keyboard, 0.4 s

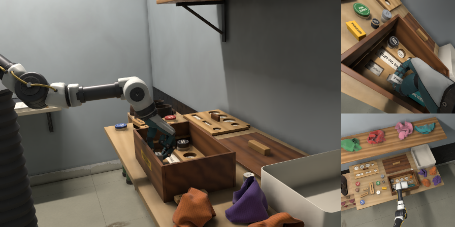R -64 420 1009, -20 97 -13, 91 23 33, 18, tips 14 31 124, 23 63 125, 6 63 126, -10 43 56, -22 41 51. Base. Camera 476, -2 27 96, 100 6 0

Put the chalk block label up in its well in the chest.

> d1 f5 w3 x15
